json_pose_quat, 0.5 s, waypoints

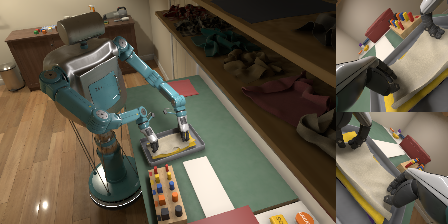R 441 -17 32, 0 0 -100, 90 -44 0, 13, tips 16 33 124, 21 60 125, 4 61 126. L 551 137 34, 0 0 -100, -79 62 0, 13, tips 15 -33 124, 22 -61 126, 4 -61 125. Base. Camera 1082 -772 1033, -45 66 -60, 85 53 -6
{"right": {"position": [0.441, -0.017, 0.032], "rotation": [0.000, 0.848, 0.530, -0.001], "gripper": 0.013, "thumb": [0.016, 0.033, 0.124], "index": [0.021, 0.060, 0.125], "middle": [0.004, 0.061, 0.126]}, "left": {"position": [0.551, 0.137, 0.034], "rotation": [0.001, 0.437, -0.899, 0.000], "gripper": 0.013, "thumb": [0.015, -0.033, 0.124], "index": [0.022, -0.061, 0.126], "middle": [0.004, -0.061, 0.125]}, "base": [0.000, 0.000, 0.000]}

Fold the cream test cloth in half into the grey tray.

{"right": {"position": [0.446, -0.022, 0.031], "thumb": [0.015, 0.033, 0.124], "index": [0.022, 0.061, 0.125], "middle": [0.004, 0.060, 0.125]}, "left": {"position": [0.556, 0.132, 0.033], "rotation": [0.003, 0.437, -0.900, -0.001], "index": [0.021, -0.061, 0.125], "middle": [0.004, -0.060, 0.125]}}
